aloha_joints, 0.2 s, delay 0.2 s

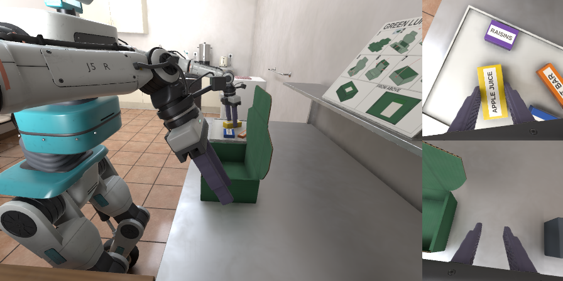R joints 89 63 -91 124 62 -74 63, 503 -255 140, 50 1 -86, 2 -100 0, 44. L joints 80 59 -92 63 83 -69 38, 564 522 31, 17 11 -98, 54 -84 0, 46. Torso joints 330. Camera 479 -612 398, -2 92 -39, 100 5 5
[1.400, 1.022, -1.604, 1.091, 1.445, -1.211, 0.672, 0.36, 1.559, 1.100, -1.596, 2.157, 1.078, -1.289, 1.105, 0.35, 0.330]

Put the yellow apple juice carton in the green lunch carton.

[1.428, 1.030, -1.614, 1.107, 1.449, -1.230, 0.677, 0.30, 1.557, 1.102, -1.597, 2.158, 1.075, -1.287, 1.106, 0.35, 0.331]
